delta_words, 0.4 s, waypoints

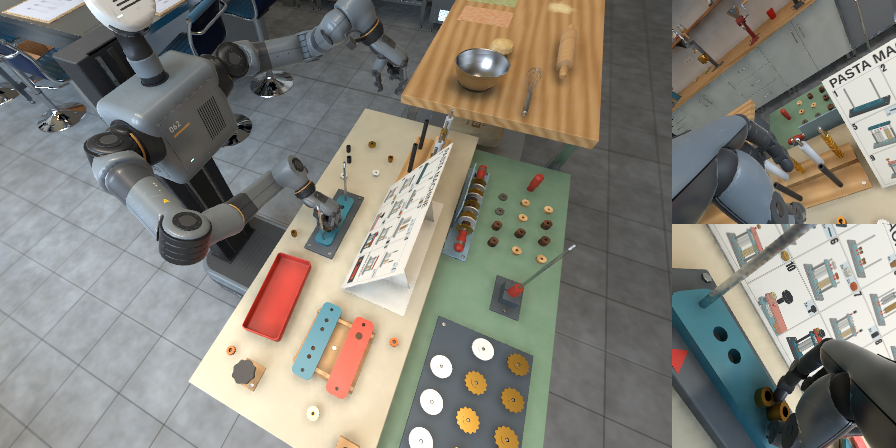R -65 815 503, -2 93 -36, 96 -8 -27, 9, tips 16 28 123, 25 62 124, 6 45 64, -14 43 57. L 127 529 793, 0 100 -1, -98 0 20, 19, tips 17 -21 123, 26 -71 125, 6 -44 75, -13 -40 67. Base. Camera 857, -4 85 53, 100 5 0

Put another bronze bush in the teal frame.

R down 3 tipaway 0 open 9t502495500i501507501m500500501r500500500 L right 1 close 1t500500500i500500500m500500500r500500499 B500500500
